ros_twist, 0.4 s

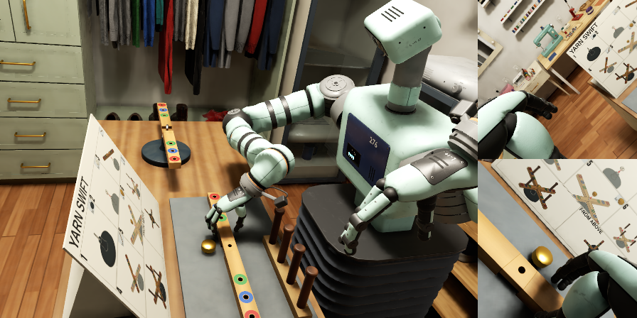R 442 34 36, 0 0 -100, 100 1 0, 40, tips 12 13 104, 18 66 106, 3 66 105. L 381 432 371, 0 0 -100, -100 0 0, 81, tips 13 10 103, 18 -89 104, 3 -90 105. Base. Camera 647 684 626, -27 -83 -50, -96 24 13

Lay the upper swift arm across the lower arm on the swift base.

right_twist: {linear: {x: 0.000, y: 0.001, z: -0.023}, angular: {x: 0.00, y: 0.00, z: 0.00}}
right_gripper: {position: 0.041}
right_thumb: {thumb_x: 0.000, thumb_y: 0.000, thumb_z: 0.000}
right_index: {index_x: 0.000, index_y: 0.000, index_z: 0.000}
right_middle: {middle_x: 0.000, middle_y: 0.000, middle_z: 0.000}
left_twist: {linear: {x: 0.000, y: 0.000, z: 0.000}, angular: {x: 0.00, y: 0.00, z: 0.00}}
left_gripper: {position: 0.081}
left_thumb: {thumb_x: 0.000, thumb_y: 0.000, thumb_z: 0.000}
left_index: {index_x: 0.000, index_y: 0.000, index_z: 0.000}
left_middle: {middle_x: 0.000, middle_y: 0.000, middle_z: 0.000}
cmd_vel: {linear: {x: 0.000, y: 0.000}, angular: {z: 0.000}}
